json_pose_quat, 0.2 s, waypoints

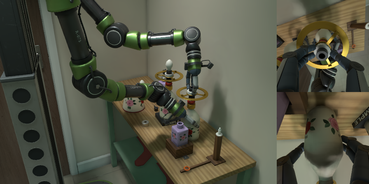R 588 -104 93, 66 17 -73, -25 97 0, 84, tips 0 -50 145, 12 51 146, -12 51 147. L 592 -103 257, 1 3 -100, -21 -98 -3, 34, tips 0 26 144, 12 -25 146, -12 -26 146. Base. Camera 101 -1099 792, 21 87 -44, 97 -25 -3
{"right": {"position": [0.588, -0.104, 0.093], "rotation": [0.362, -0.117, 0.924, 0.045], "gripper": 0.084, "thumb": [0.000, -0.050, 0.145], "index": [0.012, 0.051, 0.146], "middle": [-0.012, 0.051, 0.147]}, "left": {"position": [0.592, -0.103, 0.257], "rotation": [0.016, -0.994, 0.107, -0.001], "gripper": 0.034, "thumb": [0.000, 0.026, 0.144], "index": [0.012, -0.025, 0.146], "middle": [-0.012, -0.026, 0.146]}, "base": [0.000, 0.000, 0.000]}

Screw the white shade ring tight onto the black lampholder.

{"right": {"position": [0.587, -0.104, 0.093], "rotation": [0.361, -0.117, 0.924, 0.047], "gripper": 0.069, "thumb": [0.000, -0.020, 0.141], "index": [0.012, 0.026, 0.144], "middle": [-0.012, 0.027, 0.144]}, "left": {"position": [0.590, -0.103, 0.257], "rotation": [0.007, -0.952, 0.307, -0.004], "gripper": 0.020, "thumb": [0.000, 0.003, 0.135], "index": [0.012, -0.005, 0.140], "middle": [-0.012, -0.004, 0.139]}}
